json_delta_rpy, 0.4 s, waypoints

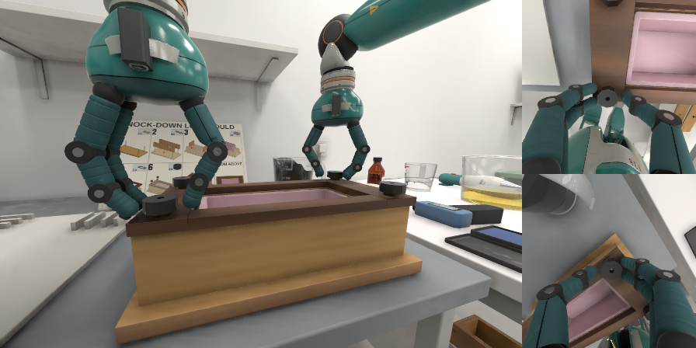R 560 -94 129, 2 -2 -100, -27 -96 2, 34, tips 0 -26 145, 12 25 146, -12 25 147. L 348 124 128, -1 1 -100, 35 -94 -1, 34, tips 0 26 145, 12 -25 147, -12 -25 146. Base. Head 7 9. Camera 196 11 174, 98 11 -15, 12 -99 0

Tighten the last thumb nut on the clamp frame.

{"right": {"position": {"x": -2.5, "y": -1.1, "z": -0.5}, "rotation": {"roll": -0.6, "pitch": 0.6, "yaw": 54.3}, "thumb": {"thumb_x": 0.0, "thumb_y": 0.5, "thumb_z": -0.1}, "index": {"index_x": 0.0, "index_y": -0.4, "index_z": 0.0}, "middle": {"middle_x": 0.0, "middle_y": -0.7, "middle_z": 0.0}}, "left": {"position": {"x": 1.5, "y": 1.3, "z": 0.0}, "rotation": {"roll": 0.2, "pitch": -0.3, "yaw": 53.9}, "thumb": {"thumb_x": 0.0, "thumb_y": -0.6, "thumb_z": 0.0}, "index": {"index_x": 0.0, "index_y": 0.8, "index_z": 0.0}, "middle": {"middle_x": 0.0, "middle_y": 0.3, "middle_z": -0.1}}, "base": {"forward": -0.1, "left": 0.0, "turn_left": 0.0}, "head": {"pan": -0.1, "tilt": 0.0}}
